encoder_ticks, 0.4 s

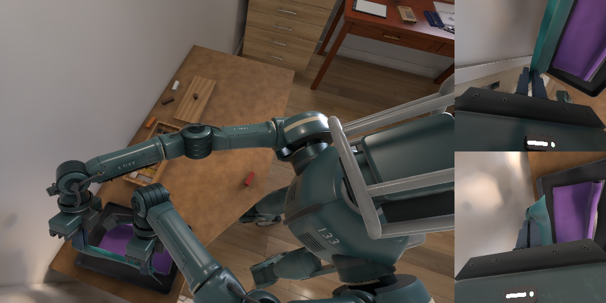R joints 92 9 -67 28 -85 75 -134, 707 -78 176, 29 53 -80, -39 -69 -60, 3. L joints 114 -9 -113 61 -88 102 -147, 544 17 183, 29 55 -79, -38 -69 -62, 8. Torso joints 294. Base. Camera 375 65 808, -15 -46 -88, -97 24 5
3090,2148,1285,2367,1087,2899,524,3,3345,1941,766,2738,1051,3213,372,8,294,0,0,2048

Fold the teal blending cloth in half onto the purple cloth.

3090,2148,1286,2367,1086,2898,524,4,3345,1941,766,2738,1051,3213,372,5,294,0,0,2048
